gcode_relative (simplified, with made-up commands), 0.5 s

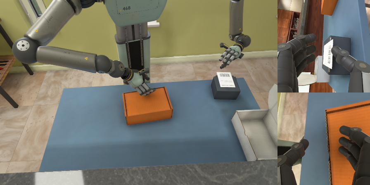R 329 -11 117, -10 65 -75, 97 -9 -21, 59, tips 0 -39 145, 23 38 147, 0 38 147, -23 38 147. L 286 448 105, 53 -84 -11, -14 4 -99, 29, tips 0 24 145, 23 -23 147, 0 -23 147, -23 -23 147. Base. Camera 977 -178 858, -63 11 -77, 24 97 -6

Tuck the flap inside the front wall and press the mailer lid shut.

T1 G91 G1 X1.9 Y-0.7 Z11.6 A-0.2 B0.0 C0.0 S59.6
T1 M100 (index) 0.0 -1.2 0.8
T1 M100 (middle) 0.0 -1.2 0.0
T1 M100 (ring) 0.0 -3.1 0.2
T2 G91 G1 X31.9 Y-4.9 Z-25.2 A0.0 B0.0 C0.0 S20.6
T2 M100 (thumb) 0.0 -4.4 0.1
T2 M100 (index) 0.0 5.2 0.0
T2 M100 (middle) 0.0 4.5 -0.2
T2 M100 (ring) 0.0 4.9 0.0
